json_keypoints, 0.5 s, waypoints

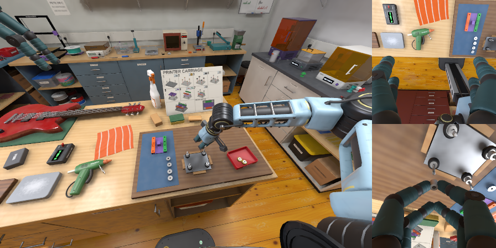R 465 -153 973, 27 12 -95, -41 91 0, 6, tips 18 -11 131, 19 11 131, -19 6 129, -19 -6 129. L 476 303 1351, 0 0 -100, 0 -100 0, 112, tips 19 66 131, 19 -66 131, -19 -66 131, -19 66 131. Base. Head -10 45. Camera 134 -14 1448, 69 -12 -71, -17 -98 0
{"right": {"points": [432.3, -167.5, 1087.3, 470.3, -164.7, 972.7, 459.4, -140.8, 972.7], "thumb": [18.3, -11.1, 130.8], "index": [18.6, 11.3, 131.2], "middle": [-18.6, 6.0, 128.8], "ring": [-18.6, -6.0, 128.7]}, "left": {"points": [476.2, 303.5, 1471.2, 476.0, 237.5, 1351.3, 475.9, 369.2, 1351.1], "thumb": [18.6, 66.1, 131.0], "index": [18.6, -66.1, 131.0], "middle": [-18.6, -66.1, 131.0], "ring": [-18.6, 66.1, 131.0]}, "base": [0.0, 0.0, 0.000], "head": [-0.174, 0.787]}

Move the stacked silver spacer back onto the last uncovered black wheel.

{"right": {"points": [430.1, -169.1, 1069.3, 466.7, -163.5, 954.7, 458.4, -145.3, 954.7], "thumb": [18.3, -1.6, 127.1], "index": [18.6, -4.7, 124.2], "middle": [-18.6, -1.5, 125.3], "ring": [-18.6, 3.1, 124.6]}, "left": {"points": [476.2, 303.4, 1471.2, 476.0, 237.4, 1351.3, 475.9, 369.1, 1351.1]}, "base": [0.3, 0.3, 0.000]}
